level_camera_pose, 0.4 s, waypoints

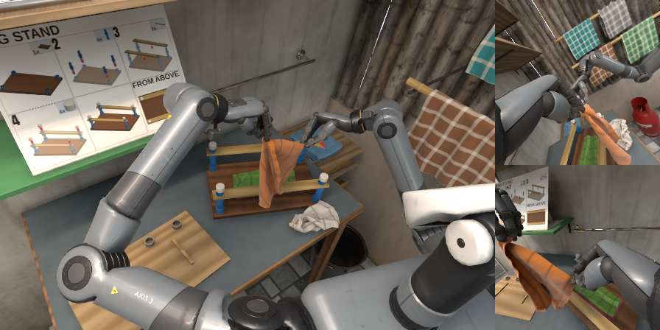R 203 599 691, -63 69 -35, -57 -10 82, 0, tips 16 41 124, 24 49 124, 6 48 125, -13 48 121. L 73 510 603, 44 89 9, -76 43 -48, 0, tips 11 -47 122, 24 -50 124, 6 -54 128, -13 -48 121. Base. Camera 1730, 5 71 70, 100 -7 0
R551650423437569465443490582000t500500500i500500500m500500500r500500500 L518628401544589509424543452000t500500500i500500500m500500500r500500500 B500500500

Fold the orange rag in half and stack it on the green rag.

R553646427442579481455488588000t505530486i498482491m500490495 L516629406538590520438541433000t510472486i499515493m500516492r500499501
